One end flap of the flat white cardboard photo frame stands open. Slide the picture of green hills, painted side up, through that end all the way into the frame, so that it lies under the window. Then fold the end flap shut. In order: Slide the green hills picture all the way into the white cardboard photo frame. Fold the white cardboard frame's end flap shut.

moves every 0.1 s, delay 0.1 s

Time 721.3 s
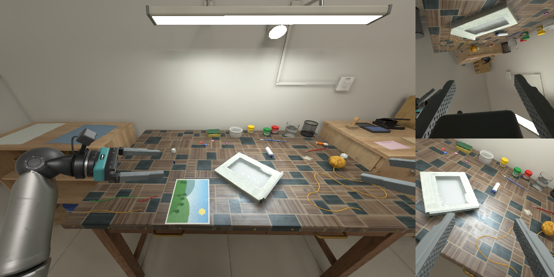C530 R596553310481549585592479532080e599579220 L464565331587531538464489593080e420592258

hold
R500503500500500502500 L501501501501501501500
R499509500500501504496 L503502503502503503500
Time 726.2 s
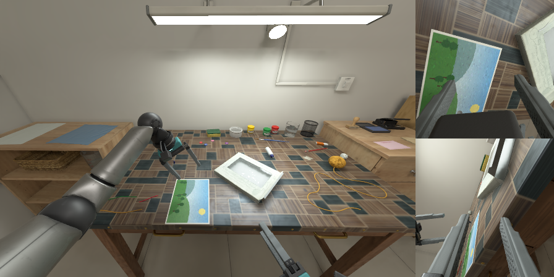C530 R542613310470507595526597502042e569588189 L480595354541590512583457535080e429569291

R491502500500501503500 L500503501501503503500
R473505501500503510500 L501508504505507507500
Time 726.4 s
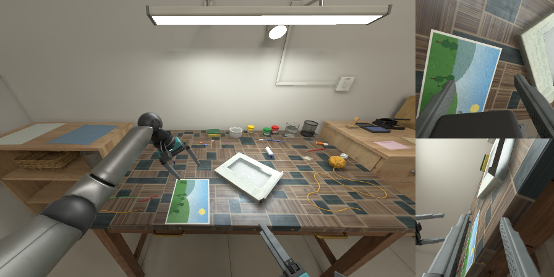C530 R542613310470506595525597502042e571587190 L480595354541590512584457534080e429569291

R458506501500504515500e459516500 L501512506508511510500
R451507501499503515500e454514501 L501514506509512512500
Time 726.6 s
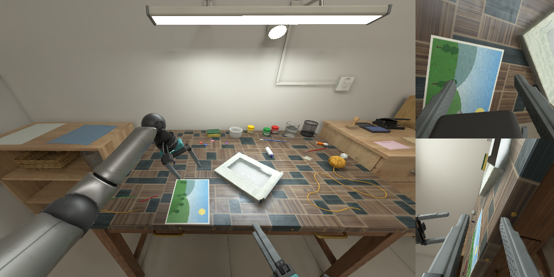C530 R535615310472504596516599501042e566589190 L481597355536592513588461527080e430568291

R450506501499502512500e453510502 L501514506509512512500
R450504501500502508500e455507503 L501514506509512512500
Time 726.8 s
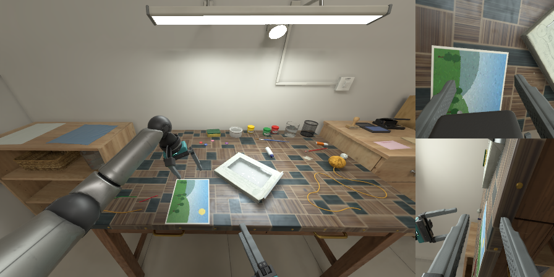C530 R524617310474501597506600500042e556593190 L481600356529594517594468516080e431568292

R456503501500501504500e463504503 L500515505509512512500
R469502500 L500515505509513512500
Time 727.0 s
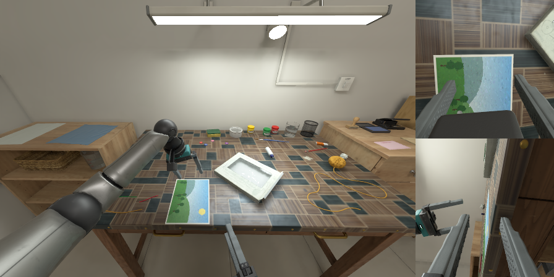C530 R514618310476500597501600500042e546594191 L481603357522595521597476506080e432568292

R482501500 L500515505509512511500
R492501500 L501517505509511511500
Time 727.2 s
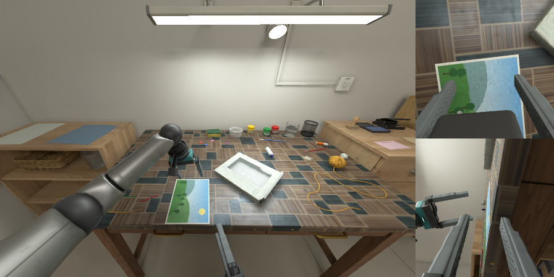C530 R508618310476500597500600500042e539594191 L481606358516595525599485495080e432568292

L500518504508510509500
L500515502505507507500
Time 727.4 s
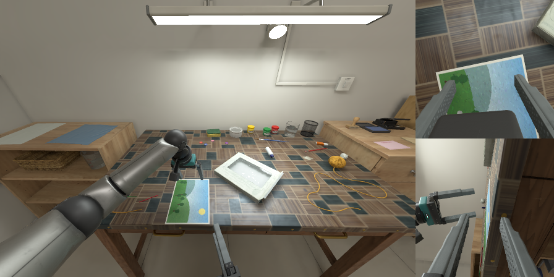C530 R507618310476500597500600500042e538594192 L481610360510595530599494486080e433569291

L499510501503504504500
L501505501
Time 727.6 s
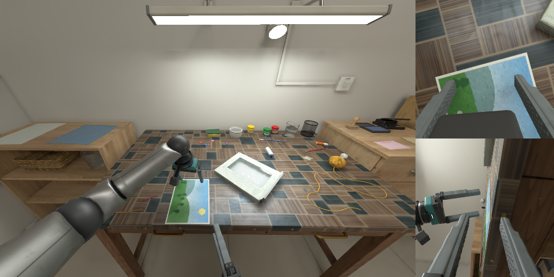C530 R507618310475500597501600500042e538594192 L481613360508594533598499482080e433570291

hold
hold
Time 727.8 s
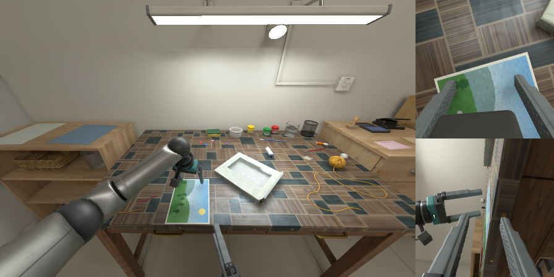C530 R507618310475500597500600500042e538594192 L481614360507594534598499481080e433571290

hold
L500500500
L500502500
L500505500
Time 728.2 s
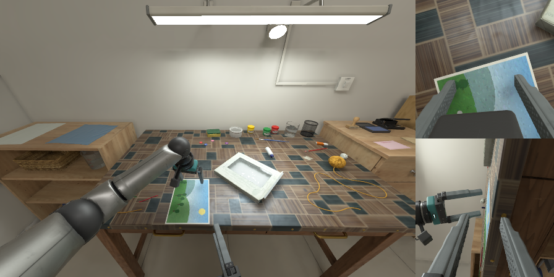C530 R507618310475500597500600500042e538594192 L481614360508594534598499481080e433571290

L500506500
L500505500
